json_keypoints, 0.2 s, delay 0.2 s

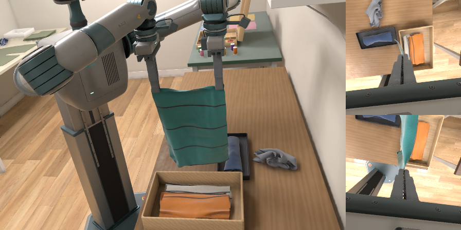R 455 -6 447, 0 0 -100, 58 -81 0, 3. L 624 114 446, 0 0 -100, 57 -82 0, 3. Base. Camera 1209 -621 895, -65 58 -50, 71 69 -13
{"right": {"points": [454.8, -6.2, 566.9, 448.4, 2.9, 446.9, 461.6, -15.6, 446.9]}, "left": {"points": [623.9, 114.0, 566.3, 630.5, 104.3, 446.3, 617.5, 122.8, 446.2]}, "base": [0.0, 0.0, 0.000]}

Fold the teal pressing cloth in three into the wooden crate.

{"right": {"points": [455.1, -6.2, 566.9, 447.8, 3.9, 446.9, 462.4, -16.6, 446.9]}, "left": {"points": [624.2, 114.0, 566.2, 631.5, 103.1, 446.3, 616.8, 124.2, 446.2]}, "base": [0.1, -0.2, 0.000]}
